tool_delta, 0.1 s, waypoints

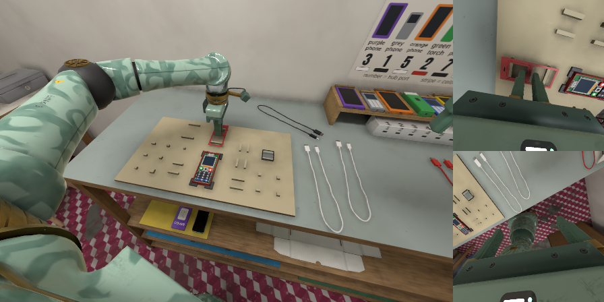R 341 141 156, 0 100 0, 88 0 -47, 110. L -27 400 474, 0 100 -1, -21 0 -98, 16. Base. Head 28 47. Camera 438, 0 73 68, 100 0 0

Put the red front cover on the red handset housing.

R500500500 L500500500501500500500 B500500500 E500500
